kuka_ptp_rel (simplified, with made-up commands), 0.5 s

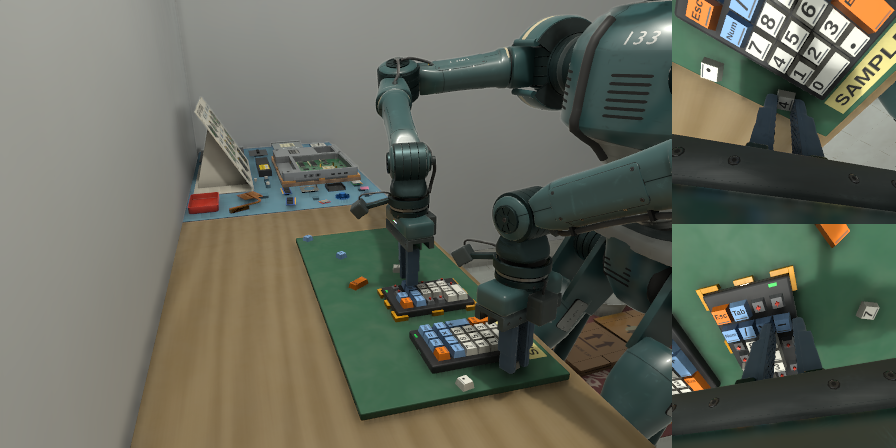R joints 86 19 -108 95 -94 71 77, 424 -40 52, -3 0 -100, -1 -100 0, 20. L joints 94 44 -125 117 -103 64 3, 364 199 35, -1 5 -100, -96 -30 0, 16. Torso joints 394. Base. Camera 709 652 447, -20 -91 -37, -97 23 -3

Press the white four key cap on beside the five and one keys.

R: PTP_REL {A1 -0.21, A2 -0.33, A3 -1.06, A4 -0.13, A5 -1.65, A6 -1.21, A7 0.81}
R: GRIP(5.2)
L: PTP_REL {A1 1.56, A2 0.77, A3 0.69, A4 1.20, A5 1.43, A6 1.32, A7 -0.38}
L: GRIP(10.4)
SET_torso({t1 3.8})
